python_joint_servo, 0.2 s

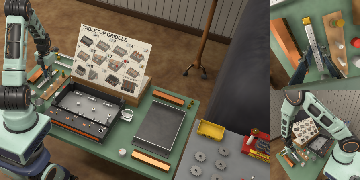R joints -23 42 -3 107 4 31 23, 472 171 21, 0 0 -100, -8 -100 0, 21. Torso joints 407. Base. Camera -604 -692 1241, 69 20 -70, 35 -93 8
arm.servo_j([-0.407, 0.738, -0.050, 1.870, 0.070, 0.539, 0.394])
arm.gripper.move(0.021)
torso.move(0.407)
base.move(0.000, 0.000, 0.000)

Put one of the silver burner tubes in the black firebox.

arm.servo_j([-0.408, 0.723, -0.051, 1.874, 0.069, 0.549, 0.395])
arm.gripper.move(0.017)
